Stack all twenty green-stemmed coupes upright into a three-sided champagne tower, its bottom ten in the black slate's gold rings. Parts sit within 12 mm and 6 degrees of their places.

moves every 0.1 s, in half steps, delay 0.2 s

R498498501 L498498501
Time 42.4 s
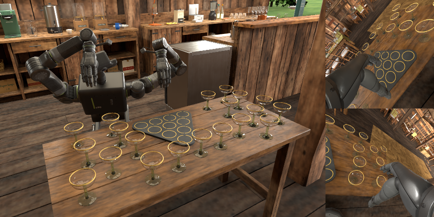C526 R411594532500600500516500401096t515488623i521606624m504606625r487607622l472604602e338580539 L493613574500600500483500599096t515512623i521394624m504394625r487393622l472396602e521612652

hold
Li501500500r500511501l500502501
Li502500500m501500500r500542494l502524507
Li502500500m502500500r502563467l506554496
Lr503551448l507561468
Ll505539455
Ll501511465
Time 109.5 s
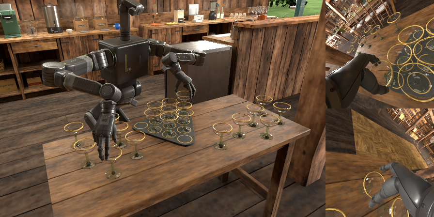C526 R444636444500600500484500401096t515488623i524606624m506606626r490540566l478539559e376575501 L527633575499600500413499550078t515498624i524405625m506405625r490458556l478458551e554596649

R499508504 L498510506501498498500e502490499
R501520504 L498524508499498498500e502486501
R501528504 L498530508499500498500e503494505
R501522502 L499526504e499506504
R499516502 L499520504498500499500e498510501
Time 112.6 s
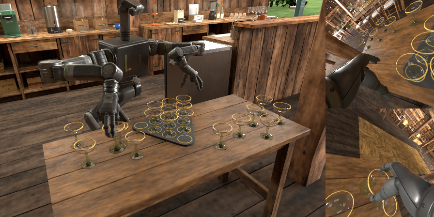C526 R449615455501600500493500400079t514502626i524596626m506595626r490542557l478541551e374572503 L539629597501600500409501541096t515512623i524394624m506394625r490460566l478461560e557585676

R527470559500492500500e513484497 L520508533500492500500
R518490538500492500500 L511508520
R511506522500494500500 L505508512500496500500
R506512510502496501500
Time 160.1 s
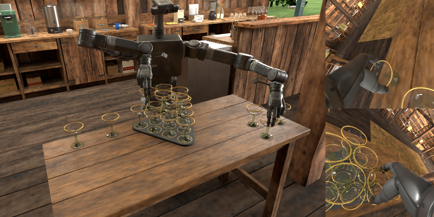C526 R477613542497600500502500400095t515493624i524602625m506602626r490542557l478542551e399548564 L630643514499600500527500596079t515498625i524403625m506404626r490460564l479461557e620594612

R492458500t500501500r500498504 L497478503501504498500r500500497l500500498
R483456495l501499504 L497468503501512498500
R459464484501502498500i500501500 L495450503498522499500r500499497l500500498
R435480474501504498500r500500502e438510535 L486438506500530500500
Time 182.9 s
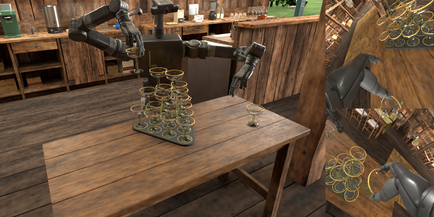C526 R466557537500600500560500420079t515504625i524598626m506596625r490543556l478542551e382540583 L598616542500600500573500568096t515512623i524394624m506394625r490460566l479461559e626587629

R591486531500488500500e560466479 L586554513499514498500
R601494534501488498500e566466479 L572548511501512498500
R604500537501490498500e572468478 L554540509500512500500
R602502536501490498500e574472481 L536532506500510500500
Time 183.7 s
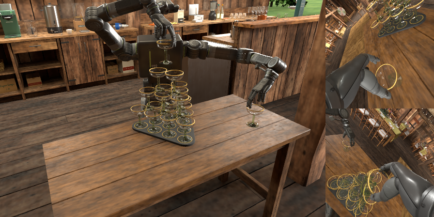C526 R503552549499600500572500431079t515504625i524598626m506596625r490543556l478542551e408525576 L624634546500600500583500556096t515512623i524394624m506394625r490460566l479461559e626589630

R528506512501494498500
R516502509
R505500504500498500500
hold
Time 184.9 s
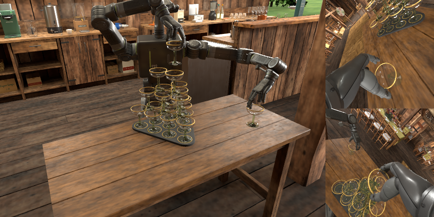C526 R512554553499600500576501435079t515504625i524598626m506596626r490543556l478542551e416524574 L624635546500600500583500556096t515512623i524394624m506394625r490460566l479461559e626589630

hold
hold
hold
R495510503498500499500 L497510503
R495524505496500499500 L497524503
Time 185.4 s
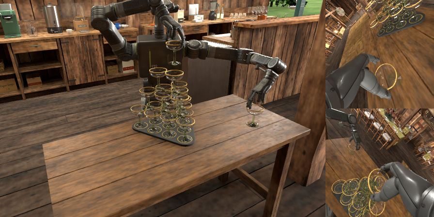C526 R512554553499600500576501435079t515504625i524598626m506596626r490543556l478542551e416524574 L623635545500600500583500556096t515512623i524394624m506394625r490460566l479461559e626589630

R495544505494500500500 L497532503
R496558505 L499528502
R497576503e492514490 L499520502
R498586501 L498512499
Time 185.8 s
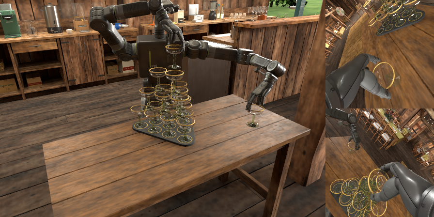C526 R511561553499600497576499435079t515504625i523598626m506596626r490543556l478542551e415525574 L623640546500600500583500556096t515512623i524394624m506394625r490460566l479461559e626590630

R497584503 L498506501
R497574503 L498500501
R497556503
R498542501498500499500
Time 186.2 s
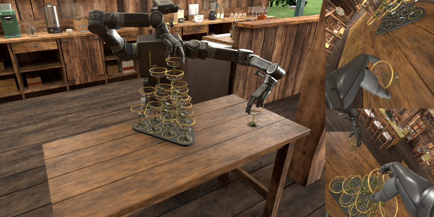C526 R511577553499600497576499435079t516504625i523598626m506596626r490543556l478542551e413529571 L623643546500600500583500556096t515512623i524394624m506394625r490460566l479461559e626591630

R498526501
R499514502
hold
hold
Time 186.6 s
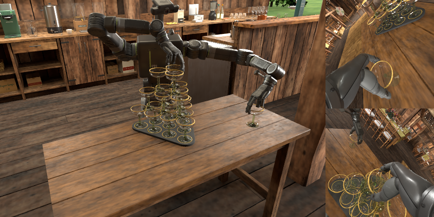C526 R511586553500600496576498435079t516504625i523598626m506596626r490543556l478542551e413532568 L623643546500600500583500556096t515512623i524394624m506394625r490460566l479461559e626591630

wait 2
Rt500523499i499490502m501487500 L498498501500498500500t500489502i500508501m500505500
R497502503500502500500t500502500i500499500m500499500 Lt500484502i500514501m500510500
Rt500499500i500501500m500501500 Li500514501m500512500
Rt500499500i500501500m500502500 Lt499500500i500499500m500512500
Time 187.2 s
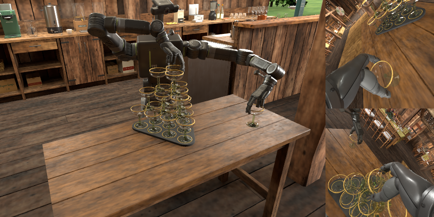C526 R512586553500600496576498435080t515503625i523599626m506596626r490543556l478542551e413532568 L623643546500600500583500556094t515507624i524399625m506397625r490460566l479461559e626591630

R498500501t500499500i500501500m500502500 L498496501500502500500t500485501i499506501m500504500r500500499l500500499
Rt500499500i500501500m500502500 Lt502467500i498516502m500509500r500500497l500500497
R498496501t500490499i500503499m500507500r500499502l500499502 Lt503452495i498524501m500516499
R496490501t500486498i500504499r500498506l500499503 L499494502t503457495i498524501m500518499r500500497l501499497
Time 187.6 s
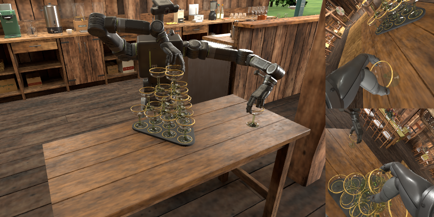C526 R512586553500600496576498435085t515500625i524602625m506599626r490543556l478542551e413532568 L623643546500600500583500556081t515501624i524404625m506405625r490460565l479461559e626591630

R496480501t500489498r500499505l501497504e500488508 L498492501t503456493i498528500m500522498r500500497l501499498
R496468501t500496499r500499503l501499505 L498488501t503457493m500522497l501499498
R492456500r500500502l500500503 L498478501500498500500r500499497l500500498
R483452495r500500502l500500503 L498468501
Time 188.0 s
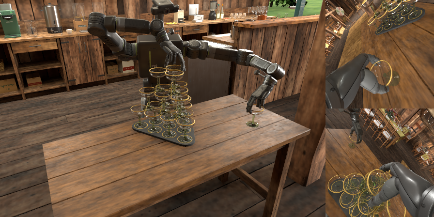C526 R511583553500600496576498435096t515487623i524606624m506605626r490541561l479539556e413530570 L623642546500600500583500556078t515497625i524404625m506405626r490460561l479460555e626591630

R459460483502502501500r500500502 L494452500500496500500i498526500r500499497l500500498
R432472469502508499500m501501500r500500502 L483440502500496500500
R408486456502514499500r500500502l501500501e431522518 L460428501500496500500t502458494m500520498r500499498l500499498
R395494450502518499500r500500502e427524523 L438422499500496500500
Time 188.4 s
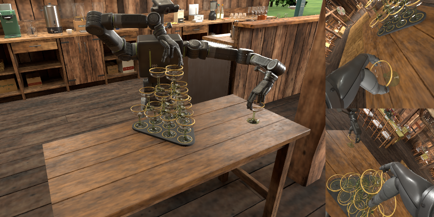C526 R507576550499600497575499434096t515488623i524606624m506606626r490541563l478539558e410530571 L623636546500600500582500557078t515498624i525404625m506406625r490459558l478460553e626590630

R394500450502520501500l500500501e429528524 L421418499500494500500t502460495i497524500m500519498r500499499l500499499
R395506450502520501500r500499501e433532523 L413418499500494500500m500518498r500499499
R403522453502520501500e440534523 L411418500500496500500t503461495
R409536454502520501500 L409418500500496500500i498523500
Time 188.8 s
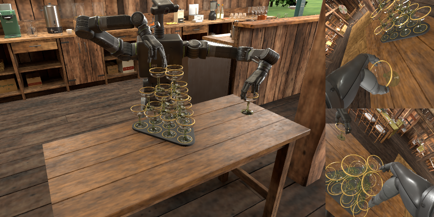C526 R487575540500600499566499425096t515488623i524606624m507606626r490541565l479539559e395535575 L610621545500600500580500560078t515498624i524404625m506406625r490458557l478458551e626587632

R412552457502520501500 L409418500499496502500t502462496
R412562459500520500500 L411418498499494502500t502463496m501517498
R412568459500520500500 L411418498t502466497i498521501m501516499
R412568459500520500500e456544523 L409418500500496500500t502467497m501515499e486482446
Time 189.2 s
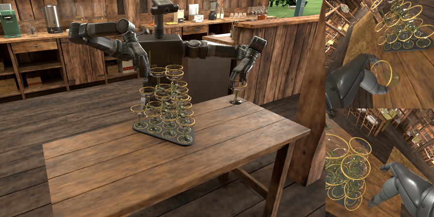C526 R467585529500600500554500416096t515488623i524606624m507606626r490540566l478539560e380546580 L591603544500600500578500563078t515498624i524404625m506405625r490458556l478458551e625585626

R412566459500520500500e462540525 L409418500500494500500t502468498i498520501
R412566459498520501500e464540525 L409418500500494500500t502469498m500514499
R410570458498522501500 L409418500500496500500
R414566460500520500500 L411418498500496500500t501469498
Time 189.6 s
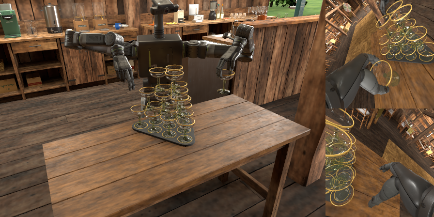C526 R451597521500600501543501410096t515488623i524606624m507606626r490540566l478539560e374552583 L575589543500600500576500566078t515498624i524404625m506405625r490458556l478458551e623582617

R421562464500520500500 L411418498499496502500
R434554469500520500500 L411418500499494502500
R452542478498518501500 L411418500
R467534485498516501500 L411418500500496500500e442436438
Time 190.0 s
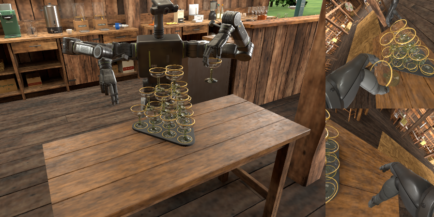C526 R435611513500600501530501405096t515488623i524606624m507606626r490540566l478539560e368561587 L557573542500600500574500568078t515498624i524404625m506405625r490458556l478458551e617576603

R482524491499510502500 L413420501500496500500
R490516497500506500500 L413426501500494500500
R498506501 L409440500500494500500
R499500502 L404454501498494499500
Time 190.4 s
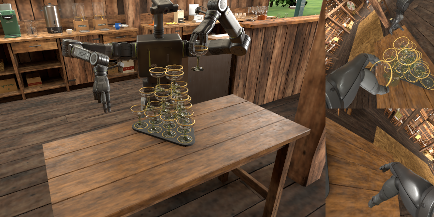C526 R429618510500600501521501402096t515488623i524606624m507606626r490540566l478539560e367564588 L539557542500600501571500570078t515498624i524404625m506405625r490458556l478458551e606564590

L396466500
L394474500498496501500
L404484501499496502500e436462476
L425494500499494502500e451476482
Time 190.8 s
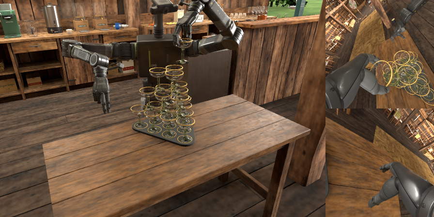C526 R428619509500600500520500402096t515488623i524606624m507606626r490540566l478539560e366565588 L519549541500600500569500572078t515498624i524404625m506405625r490458556l478458551e592553581

L454506502e468490487
L477512502499496502500e488502492
L493516502
L498512501
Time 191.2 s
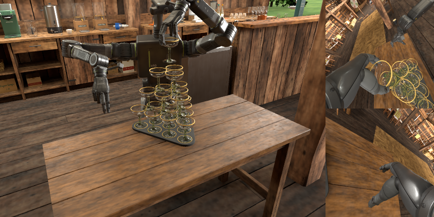C526 R428619509500600500520500402096t515488623i524606624m507606626r490540566l478539560e366565588 L505549540500600500567500575078t515498624i524404625m506405625r490458556l478458551e581548577

hold
hold
hold
hold
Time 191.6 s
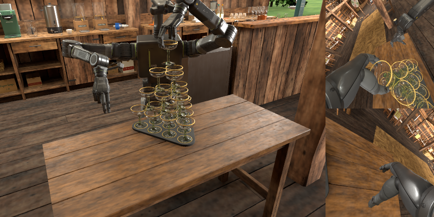C526 R428618509500600500520500402096t515488623i524606624m507606626r490540566l478539560e366565588 L504551540499600500566500575078t515498624i524404625m506405625r490458556l478458551e581550576

hold
hold
R503498503 L505498504
R506496502 L507498504
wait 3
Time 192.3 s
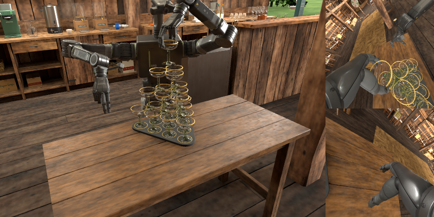C526 R429618509500600500520500402096t515488623i524606624m507606626r490540566l478539560e367565588 L505551540499600500566500575078t515498624i524404625m506405625r490458556l478458551e582550576

R501498502 L500512506499500498500
L502524509
L502532509497500497500
L503526505
L503520505
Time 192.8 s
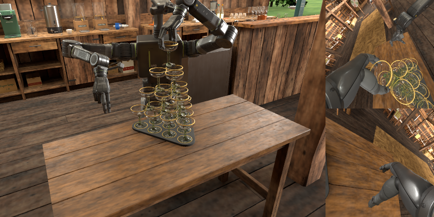C526 R429618509500600500520500402096t515488623i524606624m507606626r490540566l478539560e367565588 L505554541501600500566500575078t515498624i524404625m506405625r490458556l478458551e583551576

L501514502
L501506502
hold
hold
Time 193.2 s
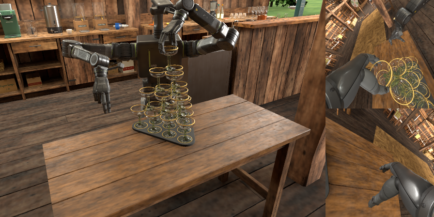C526 R429618509500600500520500402096t515488623i524606624m507606626r490540566l478539560e367565588 L505559541501600499566500575078t515498624i524404625m506405625r490458556l478458551e584554576

L501500502500498500500t500484500i498510501m501507500
Lt500501500i500500501m500501500
Li500499500m500499500
Lt500501500i500499500m500498500
Lt500501500i500499500m500498500
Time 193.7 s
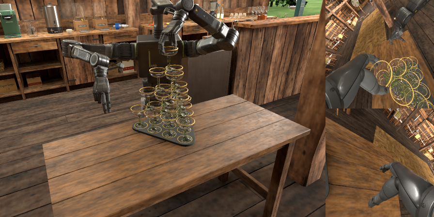C526 R429618509500600500520500402096t515488623i524606624m507606626r490540566l478539560e367565588 L505559541501600499565500576080t515500624i524404625m506405625r490458556l478458551e584554576

L503498503t500501500i500498500m500497500
L503496503t500509500i500493500m500492500r500500503l501502502
L503490503t500511499i499492499m500491500r500501504l501502503
L503480503r500503504l500502505
L503470503i499499500r500502505l500501504
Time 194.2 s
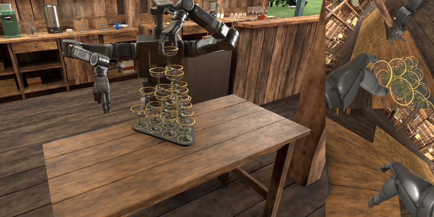C526 R429619509500600500520500402096t515488623i524606624m507606626r490540566l478539560e367565588 L505559541501600499565500576095t515507624i525396625m506398626r490458558l478459552e584554576

L507458506t501500500r500501505
L513452512t500499500i500501500l501500502
L536456527500498500500r500500502
L559470541500494500500r500500502l500500502
